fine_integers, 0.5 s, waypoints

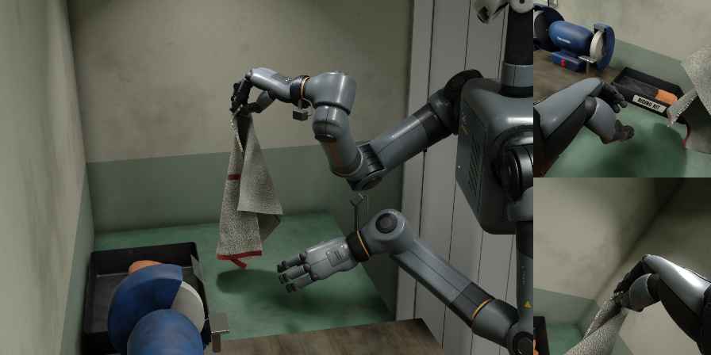R 599 -68 1277, 66 -34 -67, 59 -31 74, 0, tips 15 39 124, 24 49 124, 6 52 126, -13 48 121. L 485 56 966, 60 -52 -61, -68 -73 -4, 38, tips 17 -20 124, 26 -74 125, 6 -74 125, -15 -74 121. Base. Camera 480 1431 1732, 4 -92 -38, -100 -3 -2
59862,-6783,127688,20238,12356,5552,0,1514,3876,12357,2360,4861,12433,560,5194,12552,-1260,4754,12135,48495,5600,96564,23959,-9770,12030,3799,1672,-1970,12370,2603,-7429,12455,560,-7410,12460,-1505,-7442,12087,0,0,0

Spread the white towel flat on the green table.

59854,-6779,127703,20242,12349,5552,0,2279,7729,10269,2175,2633,11188,560,3777,11761,-1304,4745,12136,48491,5601,96566,23958,-9771,12031,3823,1684,-1987,12373,2585,-7435,12452,560,-7415,12456,-1487,-7449,12083,12,0,-1
